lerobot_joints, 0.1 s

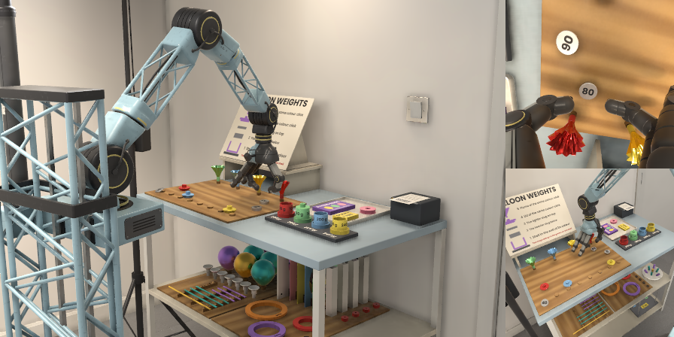R joints 13 38 12 98 -10 46 -81, 751 -55 55, 0 0 -100, 10 99 0, 45, tips 0 -35 158, 30 123 159, 0 33 160, -30 125 157. Torso joints 451. Camera -1037 -1296 584, 79 57 -20, 58 -81 -1
{"j1.pos": 13.3, "j2.pos": 37.5, "j3.pos": 12.0, "j4.pos": 97.5, "j5.pos": -10.2, "j6.pos": 46.1, "j7.pos": -80.7, "grip.pos": 29, "thumb_x.pos": 0.0, "thumb_y.pos": -35.2, "thumb_z.pos": 158.0, "index_x.pos": 30.3, "index_y.pos": 122.6, "index_z.pos": 159.0, "middle_x.pos": 0.0, "middle_y.pos": 32.9, "middle_z.pos": 159.9, "ring_x.pos": -30.3, "ring_y.pos": 124.8, "ring_z.pos": 156.9, "t1.pos": 451.5}

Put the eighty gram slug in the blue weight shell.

{"j1.pos": 13.3, "j2.pos": 38.2, "j3.pos": 11.9, "j4.pos": 97.6, "j5.pos": -10.4, "j6.pos": 45.4, "j7.pos": -80.7, "grip.pos": 30, "thumb_x.pos": 0.0, "thumb_y.pos": -35.7, "thumb_z.pos": 157.7, "index_x.pos": 30.3, "index_y.pos": 125.5, "index_z.pos": 156.1, "middle_x.pos": 0.0, "middle_y.pos": 33.8, "middle_z.pos": 160.5, "ring_x.pos": -30.3, "ring_y.pos": 124.8, "ring_z.pos": 156.9, "t1.pos": 451.4}
